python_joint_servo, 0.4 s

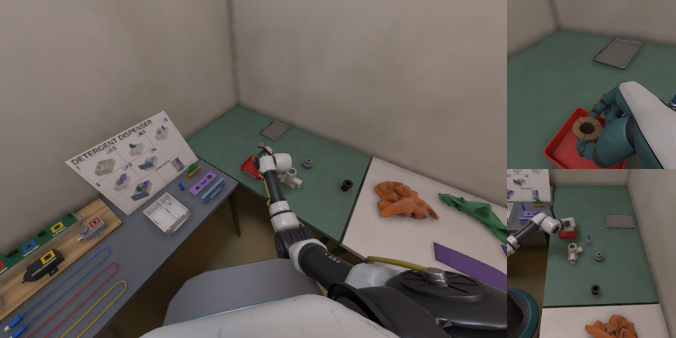R joints 26 -6 71 4 -44 45, 652 -135 88, 35 56 -75, 85 -53 0, 17, tips 16 25 124, 16 68 125, 6 45 63, -10 43 56, -22 42 51. Torso joints 421. Base. Camera 71 -16 719, 63 -11 -77, -17 -98 0
arm.servo_j([0.454, -0.097, 1.238, 0.067, -0.771, 0.783])
arm.gripper.move(0.017)
arm.move_thumb(0.016, 0.025, 0.124)
arm.move_index(0.016, 0.068, 0.125)
arm.move_middle(0.006, 0.045, 0.063)
arm.move_ring(-0.010, 0.043, 0.056)
arm.move_little(-0.022, 0.042, 0.051)
torso.move(0.421)
base.move(0.000, 0.000, 0.000)

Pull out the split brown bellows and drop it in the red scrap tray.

arm.servo_j([0.460, -0.094, 1.131, 0.084, -0.665, 0.765])
arm.gripper.move(0.002)
arm.move_thumb(0.016, 0.030, 0.123)
arm.move_index(0.016, 0.062, 0.124)
arm.move_middle(0.006, 0.045, 0.062)
arm.move_ring(-0.010, 0.043, 0.055)
arm.move_little(-0.021, 0.042, 0.051)
